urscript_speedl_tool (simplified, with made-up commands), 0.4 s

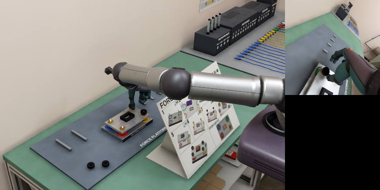R -11 880 1338, 1 100 0, 62 0 78, 45, tips 11 12 124, 24 73 125, 7 72 125, -10 40 66, -21 39 59. Base. Camera 951, 1 53 85, 100 -1 0

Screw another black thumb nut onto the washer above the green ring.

speedl(in_tool([0.017, -0.014, -0.001, 0.00, 0.00, 0.00]), a=5)
rq_move(175)
set_thumb([0.007, 0.015, 0.000])
set_index([0.000, 0.000, 0.000])
set_middle([0.000, 0.000, 0.000])
set_ring([0.000, 0.000, 0.000])
set_little([0.000, 0.000, 0.000])
set_base([-0.001, 0.000, 0.002])
